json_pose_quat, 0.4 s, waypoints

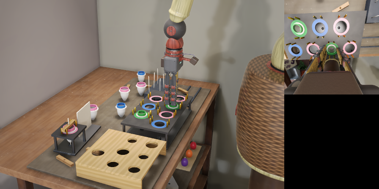R 455 -14 118, 0 0 -100, 0 -100 0, 39. Base. Camera 89 1158 687, 36 -84 -41, -92 -39 0
{"arm": {"position": [0.455, -0.014, 0.118], "rotation": [0.001, 1.000, 0.002, -0.002], "gripper": 0.039}, "base": [0.000, 0.000, 0.000]}

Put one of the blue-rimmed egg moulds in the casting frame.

{"arm": {"position": [0.525, 0.004, 0.141]}}
